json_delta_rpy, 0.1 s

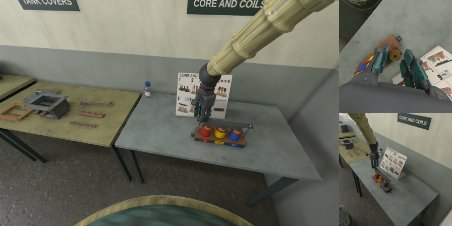R 640 -58 164, 0 -1 -100, 84 54 0, 38. Base. Camera 132 14 642, 72 13 -68, 18 -98 0

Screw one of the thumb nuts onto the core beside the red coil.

{"arm": {"position": {"x": 0.0, "y": 0.4, "z": 0.6}, "rotation": {"roll": -0.1, "pitch": 0.3, "yaw": 11.4}}}
